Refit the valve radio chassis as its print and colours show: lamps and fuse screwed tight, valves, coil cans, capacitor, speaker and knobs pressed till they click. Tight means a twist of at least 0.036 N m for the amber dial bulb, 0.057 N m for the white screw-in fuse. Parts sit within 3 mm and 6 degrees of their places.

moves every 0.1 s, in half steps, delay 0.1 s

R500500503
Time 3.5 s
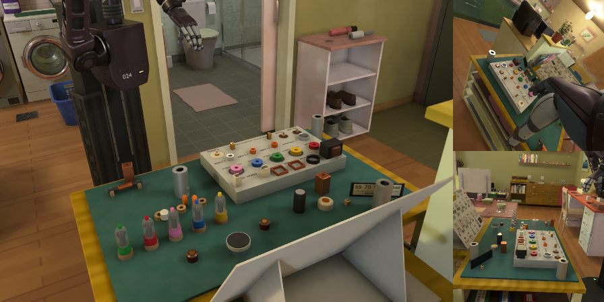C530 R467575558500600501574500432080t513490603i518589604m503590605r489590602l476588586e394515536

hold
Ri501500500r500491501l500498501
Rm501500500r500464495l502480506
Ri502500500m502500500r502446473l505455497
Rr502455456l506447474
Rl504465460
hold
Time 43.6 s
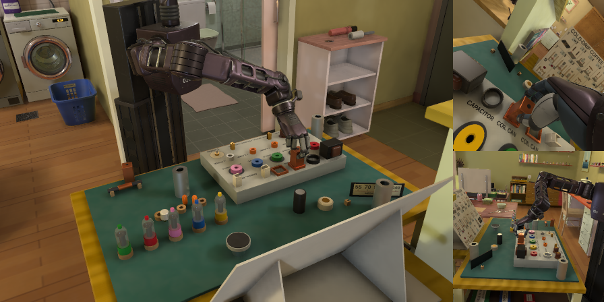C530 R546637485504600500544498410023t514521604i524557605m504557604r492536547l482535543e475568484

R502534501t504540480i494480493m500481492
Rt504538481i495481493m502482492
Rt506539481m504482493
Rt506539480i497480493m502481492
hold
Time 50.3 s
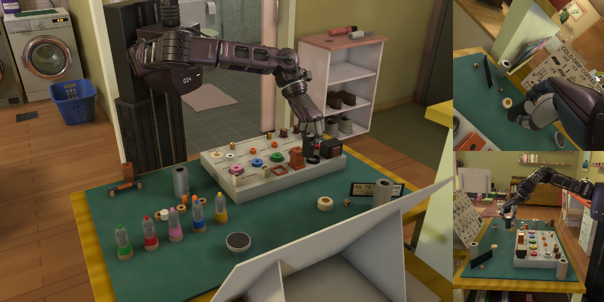C530 R551615472500600500553500415025t513520604i520558606m505558605r492534548l482534544e472559485

R535512596i499491498m500491497l500501499e546496535
R531526585t501514497i499492498
R525548567t501513497i499493498m500493498r500501499
R518560548t501511497i499494498m500494498
R508560528t501510498i499495499m500495499
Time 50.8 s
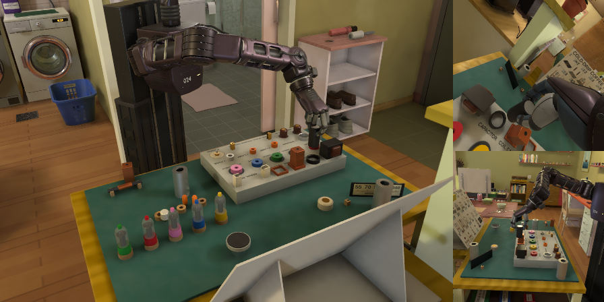C530 R559624491500600500553500415025t513520605i520557605m505558605r491536547l482535543e483562492

R501550514t500509498
R499526504t501511498m500495498
R500508503m500494498
Rt500510498m500495498
hold
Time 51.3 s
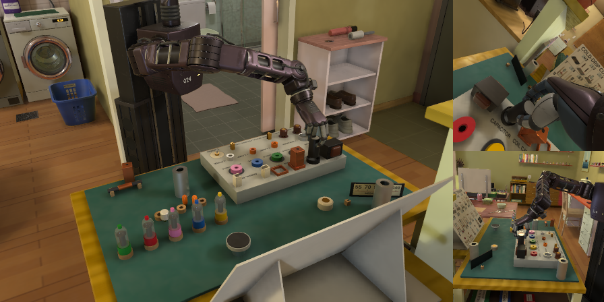C530 R559631492500600500553500415025t513519605i520558606m505558605r492536547l482535543e484566492

Rt500509498i500495499
R500504503i500496499
R500508503501500498500r500500501
R500510503m500496499l500499501
R500508503
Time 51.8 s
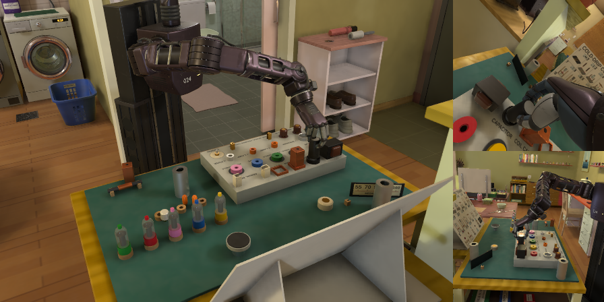C530 R559633492500600501553500415025t513519605i520557605m505558605r492536548l482535543e485567492

R500508503t501510498i499495499m500495499
R500508503m500495498
Rr500500499l501501499
hold
Rt501511498r500501499
Rt501513497i499494498m500494498
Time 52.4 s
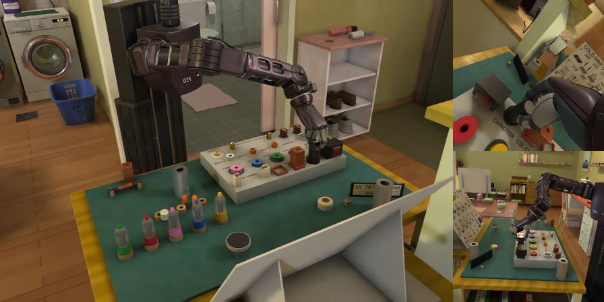C530 R559634492501600501553500415025t513520604i520557605m505558605r492536547l482535543e485568492

hold
R497498503
R497490503t502515496i499493498m500493498
R500486503t502517496m500492498e497484503
R500484503i499492498e497484503
R500488503
R499494502t501516496
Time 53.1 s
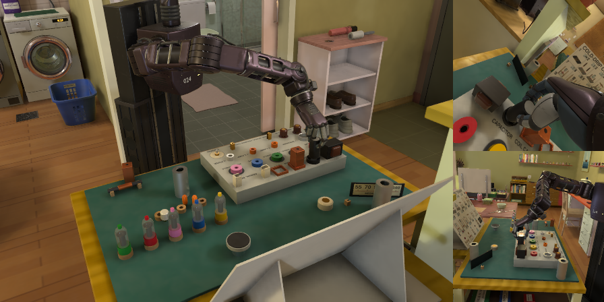C530 R559632493501600501553500415025t513520605i520557605m505558606r492536547l482535543e484566492

Rt501514497i499493499m500493498
Rt501512497i499494499m500494498
Rt500511498
Rt500509498i499495499m500495498
R499500504497500500500t500507499i499496499m500496499r500499501l500499501
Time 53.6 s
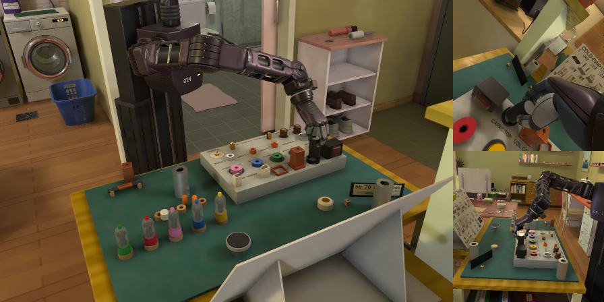C530 R559631492500600501553500415025t513520605i520557605m506558606r492536547l482535543e484566492

R499506504496500502500t500506499i499497499m500497499
R499508504496500502500r500499502l500499502
R500508503
R499508502t501509498i499496499m500496499
R499508502t501510497i499495499m500495498
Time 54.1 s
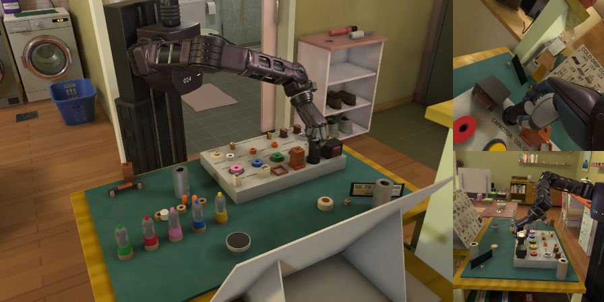C530 R559633493500600498553499415026t513519605i520558605m506558606r492535549l482534545e485567493

R499508502t501511497r500500499l500500499
Rt501512497i499494499m500494498r500501498l500501499
Rt501517496i499492498m500492498
Rt502522493i499489497m500489496
Rt502523493l500500499
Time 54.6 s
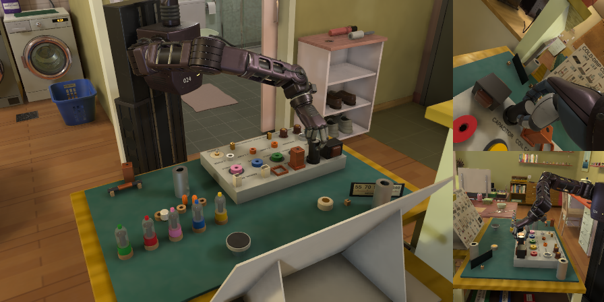C530 R559634492500600498553499415024t513520604i520557605m506558605r492536548l482535544e485567493

R500498503t502521494
R500492503t501520494
R500486503t501519495i498491498m499491497
R499482504t501517496i499492498m499492498
R497484503t501515497m499493498
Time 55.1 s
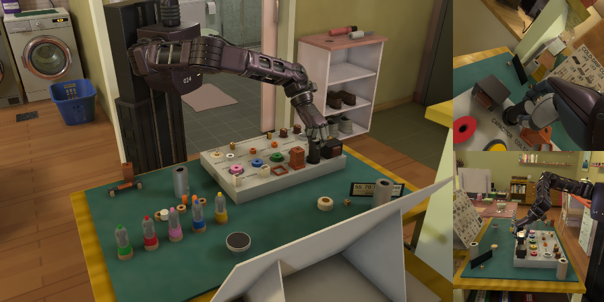C530 R559632492500600498553499415024t513520604i520557605m505558605r492536547l481535543e485566493

Rt501513497i499493498m500494498
Rt501510498i499495499
Rt500508498i499496499m500496498
Rt500507499m500496499l501500501
R500502503t500506499i499497499m500497499r500499501
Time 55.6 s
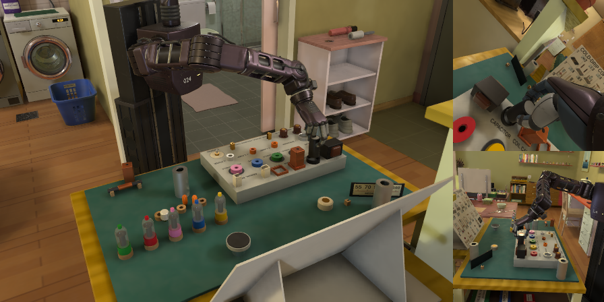C530 R559631492500600498553499415025t513519605i520557605m505558605r492536547l482535543e485566493

R502506501500500503500t501510498i499495499m500495499
R502508501t501513497
R500508503500500503500t501514497i499494499m500494498r499501499
R500508503l500500499
R500508503t501512497
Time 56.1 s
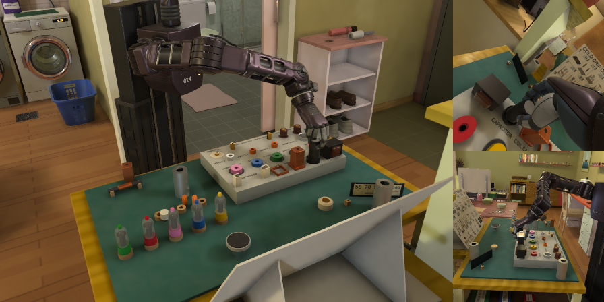C530 R559634492498600499553500415025t513520605i520558605m505558606r491536548l482535544e486567493

R500506503t500511497
Rt500510498i499495499m500495499
hold
Rt501513497i499494498m500494498
Rt501514497
R499506502t502525492i499488497m500488496r500500501l500500501
R499510502t504539482i498480493m499481492
R499514502t506546474i497476491m499477489
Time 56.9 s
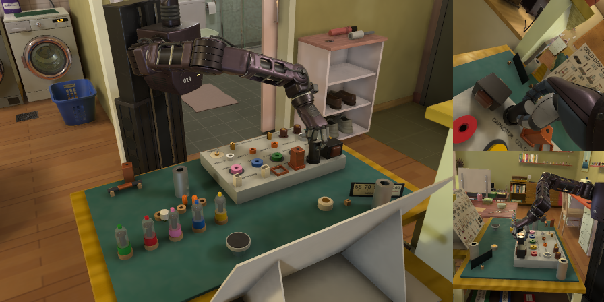C530 R560634492498600499553500415024t513520604i520557605m506557605r491536548l482535543e486568493

R499518504i497476490r500500499
R500524503m500477488l500500499
R499526502t506543476m505479489
R497532500t504541478i502476491
R499536502t502540480i501478492m500480491
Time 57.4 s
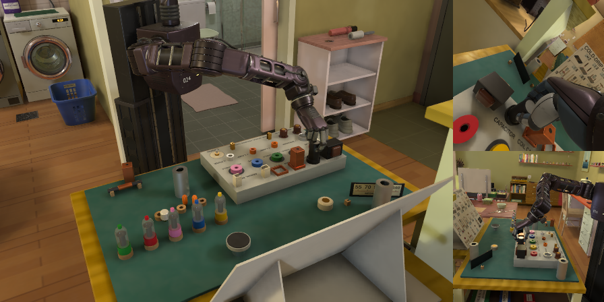C530 R560636492499600498553499415023t517521604i517557605m505556605r491536547l481535543e486569493

R500538503t501537482i500480493m499482492
Rt500535485i498482494m498484493
Rt500532487i498484495m498485494
Rt500530488i497485495m499486494
R502528501m501486495
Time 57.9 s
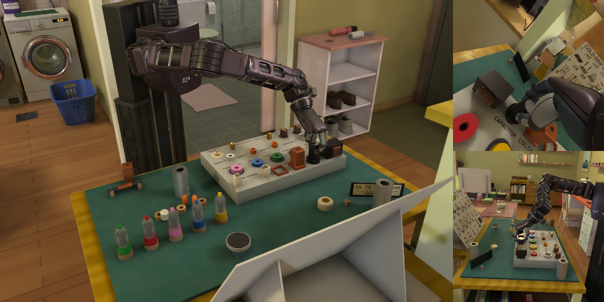C530 R559637492499600498553499415022t516521604i521557605m504556604r491536547l481535543e487570493

R502520501m501486495
R499508502t501535485i498482494m501484494e500492503
R500500503t502537483i498481493m500482493e499490502
R500494503m500482492
R500492503
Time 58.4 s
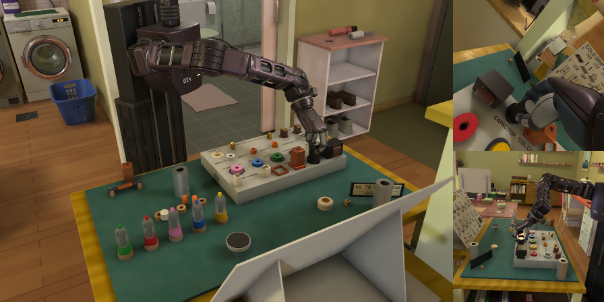C530 R559637492498600499553500415023t516521604i521557605m504556605r491536547l481535543e487569494

Rt501536484
Rt501535485i497482494m500483493
Rt501534485i497483494m500484493
Rt500532486m500485493
Rt500517495i498491498m500492497
R499498502t500499500i500499500m500499500
Rt500498500i500502500m500502500
R497500503t500496500i500504500m500504500
R496486502t499491500i500510500m500511500r500500501l500500501
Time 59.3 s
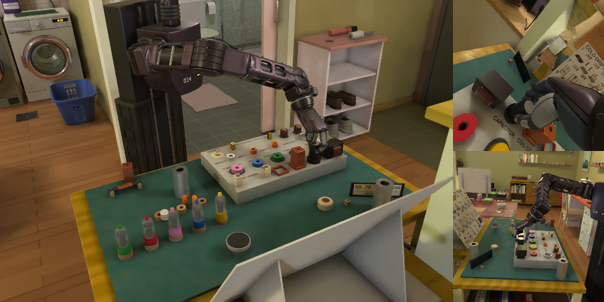C530 R559637492498600499553500415028t517518605i521559606m504559605r491536547l481535543e486569494

R491462498t497492500i500510500m501511500r500498503l500500503
R473450483t497495500i499505500m501506500r500498505l501499503
R445458460t497499500r500499503l501498505
R420476443t498501500r500500502l501499503e422474447
R410492434m500499500r500500502l500500502e411480445
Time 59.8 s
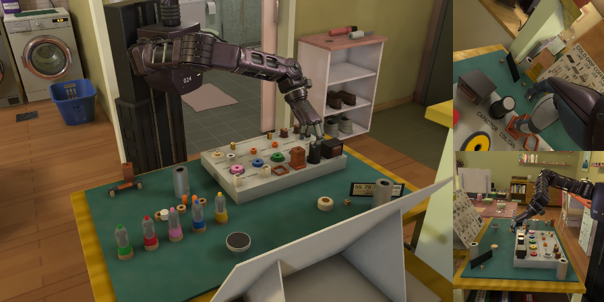C530 R549628485498600499553500415043t513511605i520567606m505567605r491534551l482533548e475562486

R408498432501500498500l500500501e405490448
R408500432r500500502l500500501e402498453
R408498435r500500502e401502460
R408498435l501500501e399506466
R408498432500500500500r500500502
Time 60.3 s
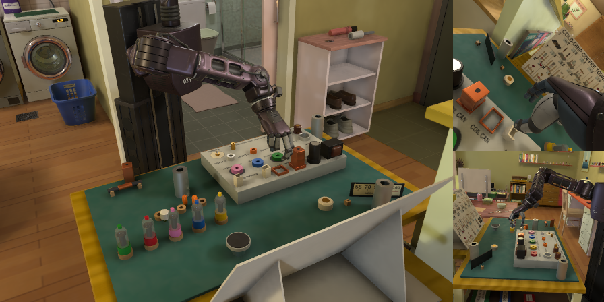C530 R526627467499600499554500416042t513512605i520567606m505567605r491534554l482533549e450562474

R410500434e395530476
R410500434e390538482
R410500434500500500500e395534492
R410500434e399538500
R410500434
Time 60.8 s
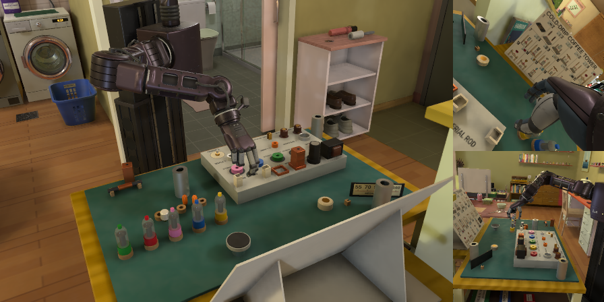C530 R502628449500600500554500416042t513512605i520567606m505567605r491534555l482533550e423570471

R423510445
R451524465
R477528484500500500500
hold
hold
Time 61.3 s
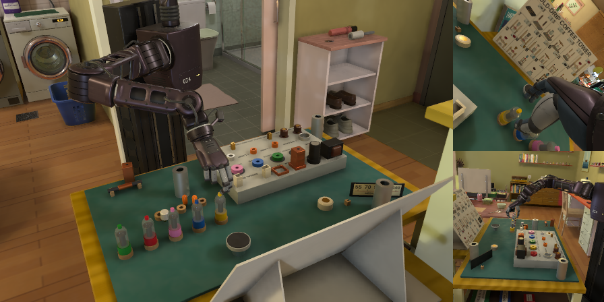C530 R491632440500600500554500416042t513512605i520567606m505567605r491534555l482533550e412575472

hold
R502516501
R503534500t501510499i500495499m500495499r500500499
R501542498t500503500i500497500m500497500r500499500
R502540501t501515498i500493499m500493499r500500499
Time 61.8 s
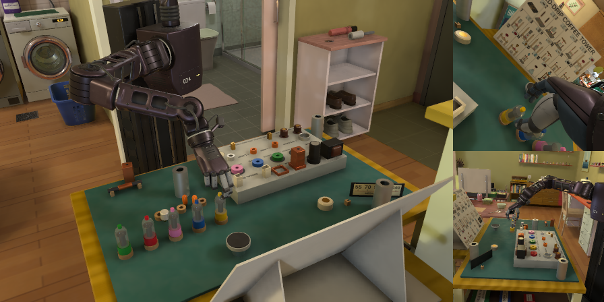C530 R491638440500600500554500416034t513517604i520564605m505564605r491534555l482533550e413577472

R500536503t500498500i500500501m500500501r500500501
R500532503i500501500m500501500
R500520503
Rm500501500
hold
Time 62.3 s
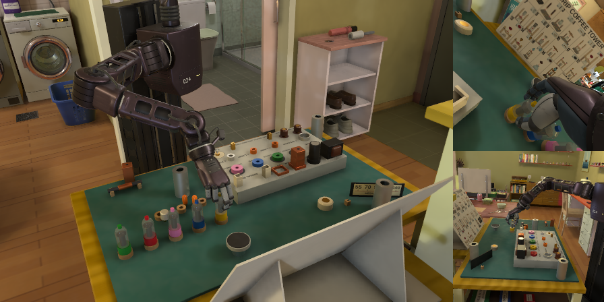C530 R491644440500600500554500416035t513515604i520564605m505564605r491534556l482533550e415578471

hold
Rt500505500i500495500m500495500
hold
Ri500495500m500495500
Rt500504500i500495500m500495500
Ri500495500m500495500
Rt499503500
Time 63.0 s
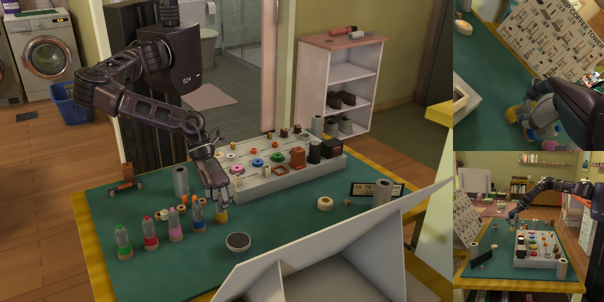C530 R491644440500600500554500416024t513521604i520557605m505557605r491534556l482533550e415578471

Rt500507498i500497499m500496498r500500499
Rt502524491i499489496m500489495r500500498l500500499
R500486503t505537482i498483493m499483491l500500498
R500460503t504533485m499484493r500500497
R505434507m499483493l501500498
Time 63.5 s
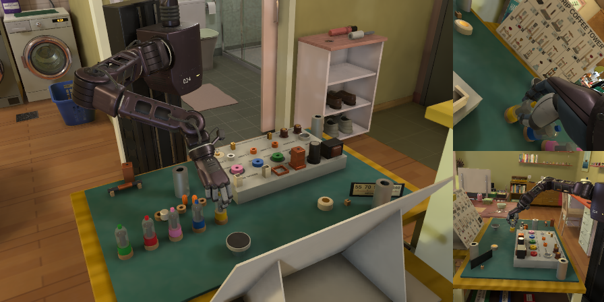C530 R491643440500600500554500416018t513524604i521555605m505555605r491534554l482533548e414578471

R510416513t503528488i497485495m500485494r500500498l501500498
R521410525t502525490i497487495m500486494r500500498
R532414539t502521493i498489497m500489496r500500498l500500498
R548430555t501517495i498491498m501491497r500500498l500500498
R559448569t501515496i499492498m501492497r500500498
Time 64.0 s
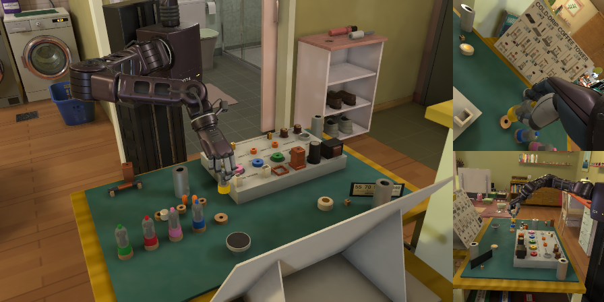C530 R496622446500600500554500416019t513523604i520555605m504555605r492534551l482533546e417572471

R569468577t501513496i499493498m501493497r500500498l500500498
R574486584t501511497i499494498m500494498r500501498e578460499
R575496588t500510498i499495499m500495498l500501499e587450507
R574498586t500511497m499494498r500501499e593446516
R575498588t501515496i499493498m499493497r500501499e597452523
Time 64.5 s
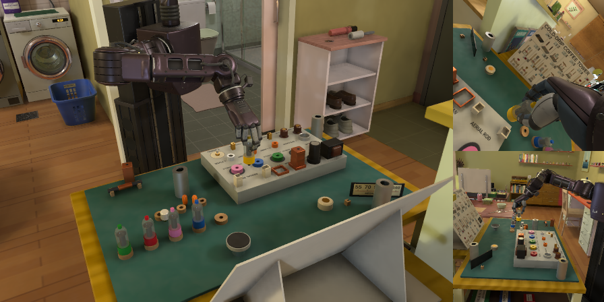C530 R514617466500600500554500416020t513522604i520555605m506555605r492534548l482534543e438561472

R575498588l500501499e600452533
R574498586t501516496i499492498m500492497r500501499e599458540
R572498585t501517495i499492498m500492497e597456551
R574498586t501518495i499491498m500491497r500501499e595470555
R575500588t501517495e594476562
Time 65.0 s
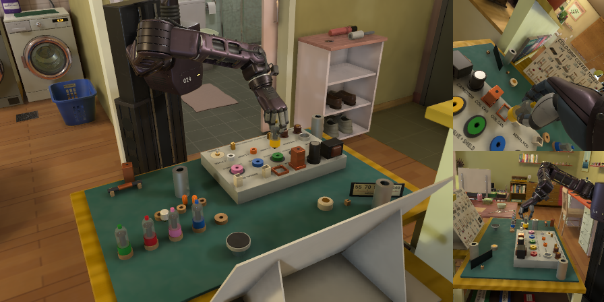C530 R533616488500600500554500416019t513523604i520555605m505555605r492535547l482535542e464550484

R568512581t501516495i499492497m500492497e586486563
R559530569t501514496e577504555
R542546550t501512497i499494498m500494498e559524535
R521552528e540530517
R507540511t501514497m500493498
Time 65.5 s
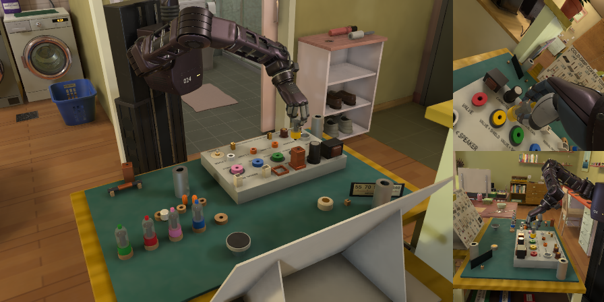C530 R548624505500600500554500416020t513522604i521555605m505555605r492536547l482535542e481552496

R499520504t501514496i498493498
hold
R500498503t500513496
hold
Rt500512497i499494499m500494498
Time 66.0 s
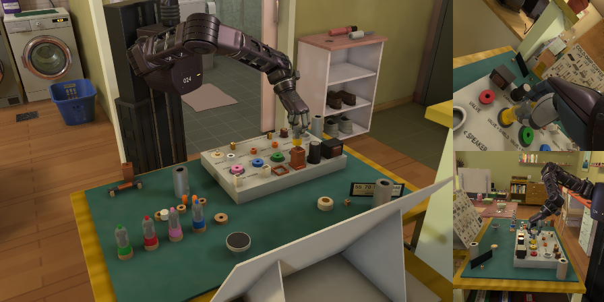C530 R549628505500600500554500416020t513522604i520555605m505555606r492536547l482535542e482554496

R499504502
R499512502501500498500
R499516502
R500512503501500498500t500511497
R500508503t500510498
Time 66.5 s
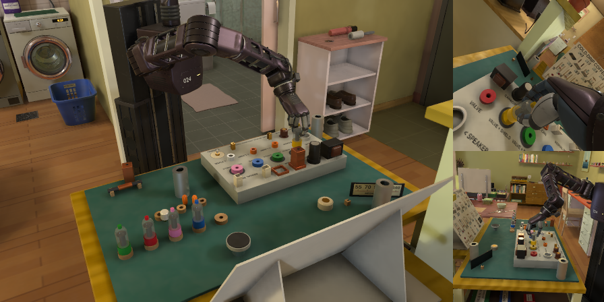C530 R549630505501600501554500416020t513522604i520555606m505555606r492536547l482535542e483555495

R499508502i500495499m500495498
R499508502t500509498
hold
Rt500508498i499496498m500496498r499500501l500500501
Rt500507499i499497499
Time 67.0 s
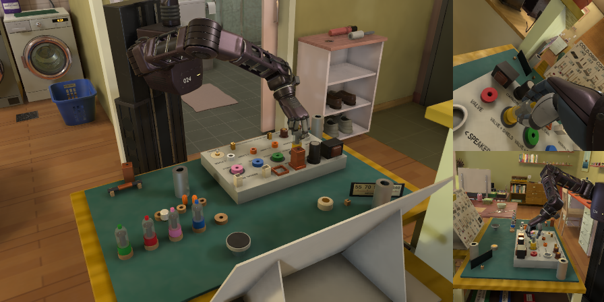C530 R549632505501600501554500416020t513522605i520555606m505555606r492536547l482535542e483557495

Rt500506499m501497499r500500502l501499502
R500500503t501519495i499492498m500492497r500499502l501499502
R500504503t504534485i498484494m500484493
R499508502t507545472i497476489m499477487
R499510502i496476489r500501499l500500499
